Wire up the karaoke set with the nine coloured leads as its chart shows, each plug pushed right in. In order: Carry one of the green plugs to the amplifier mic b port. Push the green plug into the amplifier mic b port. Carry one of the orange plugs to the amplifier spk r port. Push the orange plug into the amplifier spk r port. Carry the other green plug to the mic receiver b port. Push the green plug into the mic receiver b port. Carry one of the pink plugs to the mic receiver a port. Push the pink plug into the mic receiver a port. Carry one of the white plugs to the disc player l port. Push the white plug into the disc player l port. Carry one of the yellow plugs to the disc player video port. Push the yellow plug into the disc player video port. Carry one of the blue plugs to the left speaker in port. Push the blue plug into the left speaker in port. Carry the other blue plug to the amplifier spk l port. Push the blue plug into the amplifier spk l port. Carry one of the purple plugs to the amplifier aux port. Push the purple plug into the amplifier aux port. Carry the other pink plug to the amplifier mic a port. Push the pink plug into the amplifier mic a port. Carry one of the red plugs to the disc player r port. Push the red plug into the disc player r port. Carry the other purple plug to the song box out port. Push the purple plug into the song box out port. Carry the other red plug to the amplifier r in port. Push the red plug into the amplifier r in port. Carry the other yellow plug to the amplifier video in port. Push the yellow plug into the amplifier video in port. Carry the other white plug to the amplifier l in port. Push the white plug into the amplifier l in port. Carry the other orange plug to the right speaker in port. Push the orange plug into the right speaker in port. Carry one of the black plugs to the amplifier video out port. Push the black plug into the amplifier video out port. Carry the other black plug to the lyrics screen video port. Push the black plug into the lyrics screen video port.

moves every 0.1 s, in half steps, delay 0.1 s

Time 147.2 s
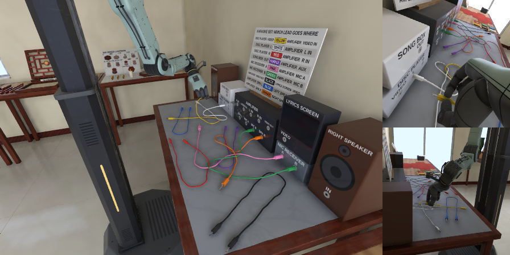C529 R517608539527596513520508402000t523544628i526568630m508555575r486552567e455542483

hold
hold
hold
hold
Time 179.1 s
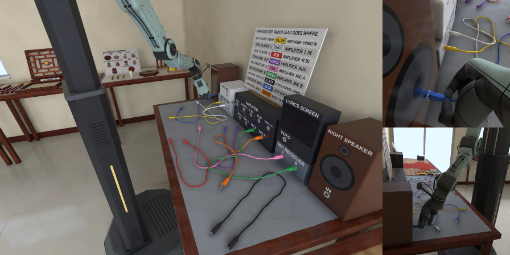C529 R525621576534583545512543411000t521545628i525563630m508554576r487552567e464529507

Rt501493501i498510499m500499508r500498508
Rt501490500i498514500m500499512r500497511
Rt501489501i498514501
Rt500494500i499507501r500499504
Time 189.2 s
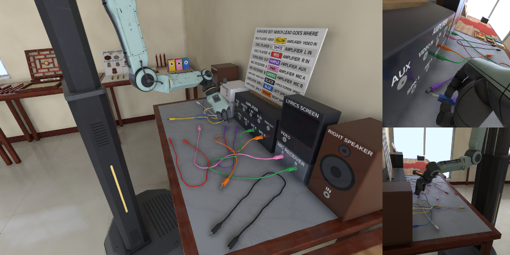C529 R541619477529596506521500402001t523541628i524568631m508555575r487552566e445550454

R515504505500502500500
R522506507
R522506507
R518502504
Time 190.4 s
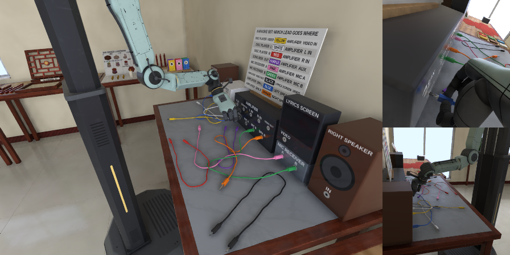C529 R549620479529596505520500402001t523541628i524568631m508554575r487552567e452549459

R512498504t502509496i502491495m500500501
R512498504t502511495i502489494
Rt502513494i502487493
Rt502515493i503486492
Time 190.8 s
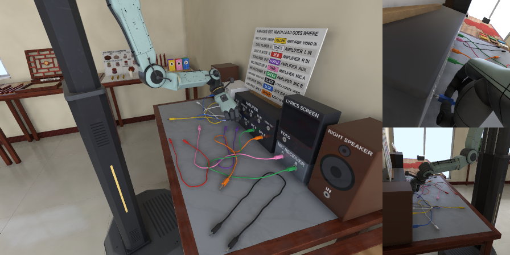C529 R551620479529596505520500402001t523541628i524568630m508554576r487552567e454549460

Rt503517492i503484491
Rt503518490i504482489
R503500501t501509496i500490495
Rt499500500i499499500
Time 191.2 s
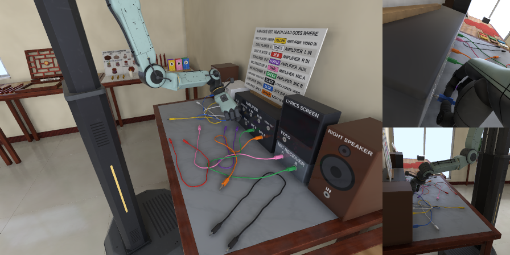C529 R551620479529596505520500402000t523542628i526568631m508554576r487552567e454549460

Rt500499500i500501500
hold
Rt501499499i500501499
hold
Rt501495501i499505499m500500501r500500501
Rt500494502i498508500m500499506r500498505
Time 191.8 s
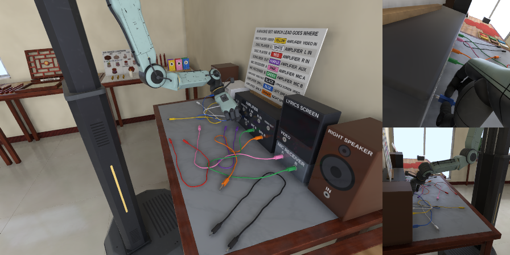C529 R551620480529596505520500402004t522539627i525570630m508554576r487552567e454549460

Rt500496501i499506500m500499507r500499506
Rt499500500m500500507r500499506
Rt500502499m500500507r500499506
Rt500502500m500499506r500498505
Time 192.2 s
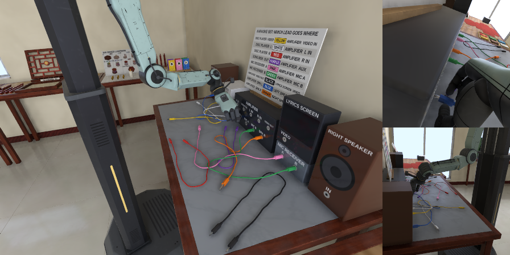C529 R551620480529596505520500402012t522534629i523577630m508553583r487551573e454549460

R495500498501502497500m500499505r500498504
R485502495502506493500m500500502r500499503
R479504495502508493500m500500501
R477504495502506493500
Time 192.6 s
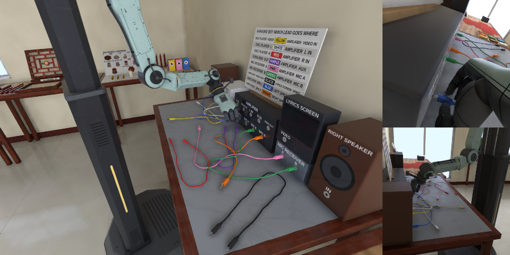C529 R551620479530595506518500402010t522536629i523577630m508552589r487549579e453549459

R483502495502504493500
hold
hold
hold
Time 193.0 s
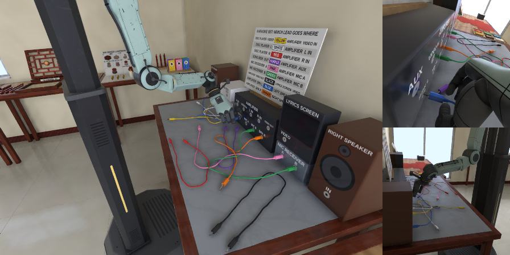C529 R547621478535593505514500401010t522536629i523577630m508552589r487549580e449550457

hold
Rt500503500i500497500
Rt500504500i501495500
hold
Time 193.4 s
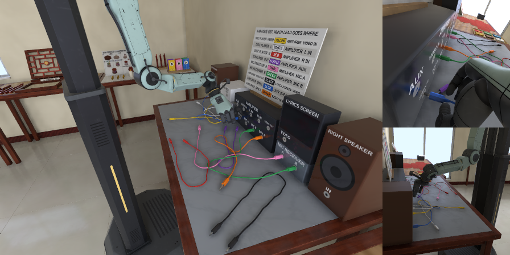C529 R547621478535593505514500401008t522537629i524576630m508552589r487549580e449550457

Ri501495500
Rt500501500i500496500
Rt500497500i500495501
Rt500496500i500495500
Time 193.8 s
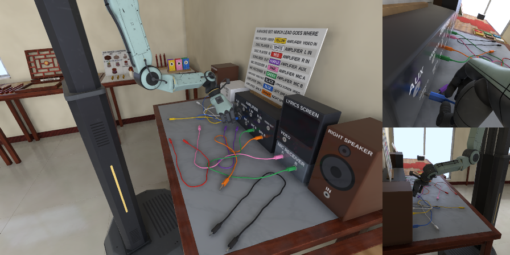C529 R547621478535593505514500401002t522540629i524570630m508552589r487549580e449550457

Ri501495500
Rt500501500
Rt501506498i501496498m500500499r500500499
Rt501513495i502491494m500500496r500500496
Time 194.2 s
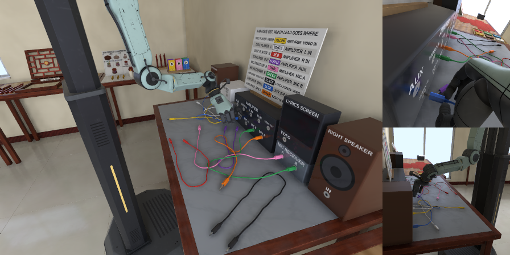C529 R547621478535593505514500401002t522537629i525565631m508552589r487549580e449550457

Rt502517491i503486490
R503500501t501514494i502489494m500500496r500500496
R506498504498500501500t501508497i501493497m500500496r500500497
R508496506t501509497i501492497m500500496r500500497
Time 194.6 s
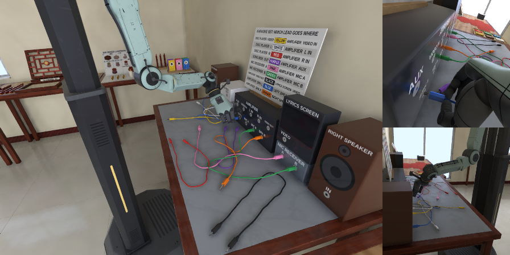C529 R547621478535594505514500401000t522543627i525563629m508552585r487549575e449550457

R513498506t502512495i502490495m500500496r500500497
R517498507t503514493i503487493m500500496r500501497
R522496507t503516492i503485491m500500496r500501497
R522496509500500500500t503517491i503483490m500500497r500501497
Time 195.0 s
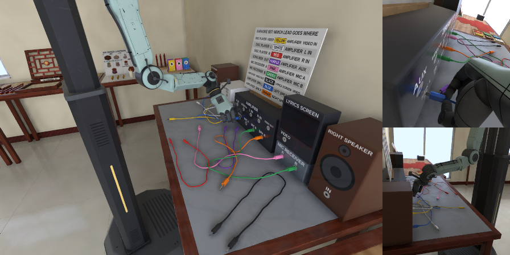C529 R548621478535594504514499401000t521543628i525563630m508553579r487549571e451549458

R520496510t504519490i504482489m500501497r500501497
R522494509
R523492511t504519489i504481488m500501499r500502498
R521492512
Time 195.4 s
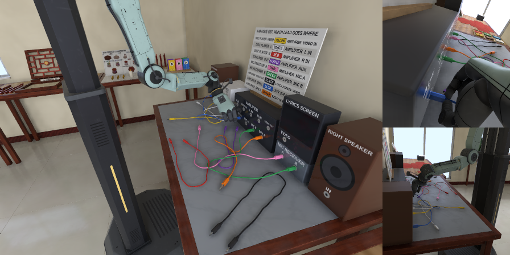C529 R550621479534594504513499401000t521544628i525563630m508553576r487550568e453549460

hold
R516494509
R508498504
R503500501
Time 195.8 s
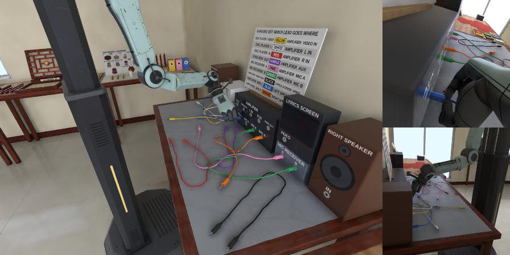C529 R550621479535594504513499401000t521544628i525563630m508554576r487552567e453549460

hold
hold
hold
R500500500500500500500
hold
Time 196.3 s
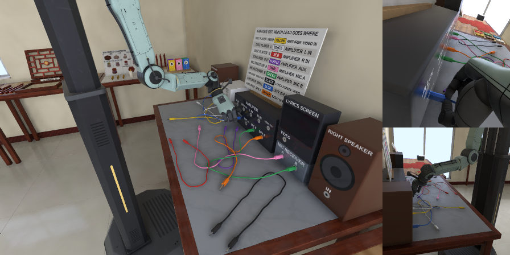C529 R550621479535594504513499401000t521544628i525563630m508554576r487552567e453549460

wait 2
Rt504518490i504483489r500500501
Rt503510494i502493494m500498503r500498504
Rt501498499i499507499m500499509r500499507
Rt501493501i498513501m500501510r500497510
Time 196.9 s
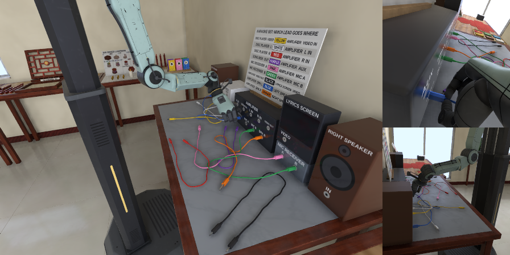C529 R550621479535594504513499401000t522544628i526563629m508552578r487551570e453549459

Rt501492502i498514502m500501509r500499507
Rt500492502i498509502m500500503r500499505
Rt500497500i499502500m499499503
Rt500500499i500499500r500499502
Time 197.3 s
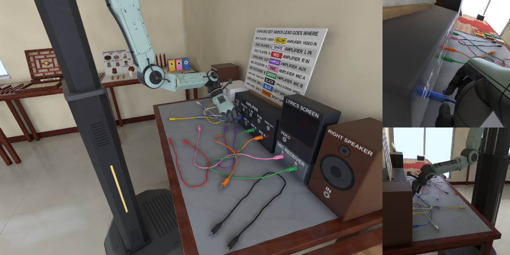C529 R550621479535594504514499401011t522535629i523577631m508553587r487549579e452549459

R493496498m500500502
R475488494t500501500
R461478484498494501500
R455468469499484503500
